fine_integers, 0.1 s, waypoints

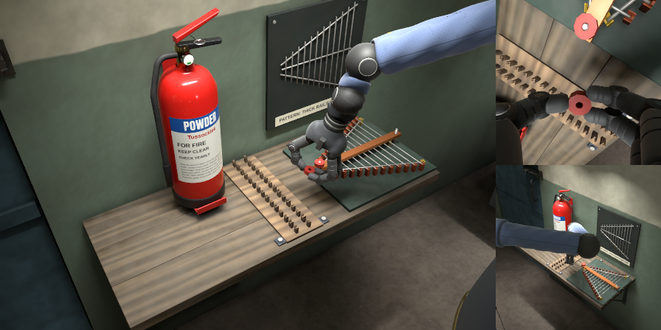R 534 -634 90, 31 4 -95, -94 17 -30, 18, tips 0 -22 158, 15 19 159, -15 18 159. Base. Camera 290 333 925, 31 -71 -63, -92 -39 -2
53375,-63431,9025,-18468,21826,-2482,1791,0,-2210,15838,1517,1887,15902,-1517,1777,15948,0,0,0

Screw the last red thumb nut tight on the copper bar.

49170,-70813,9461,-21284,19653,-1483,355,0,-1035,15327,1517,902,15457,-1517,646,15369,-24,-5,2
